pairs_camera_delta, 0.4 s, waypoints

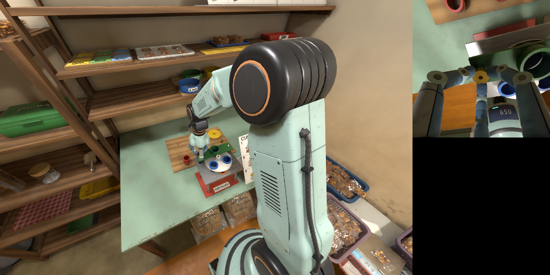R -33 82 693, -1 71 70, 94 24 -23, 20, tips 0 -19 146, 15 9 146, -14 9 146. Base. Head -24 44. Camera 1576, 0 -72 -70

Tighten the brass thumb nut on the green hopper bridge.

position x=-2 y=-1 z=+0 rotation rx=-0.6 ry=+22.8 rz=+22.4 grip=-15 thumb thumb_x=+0 thumb_y=+12 thumb_z=-6 index index_x=-13 index_y=-9 index_z=-7 middle middle_x=+12 middle_y=-12 middle_z=-9 | base forward=+0 left=+0 turn_left=+0.0 | head pan=+0.1 tilt=+0.0
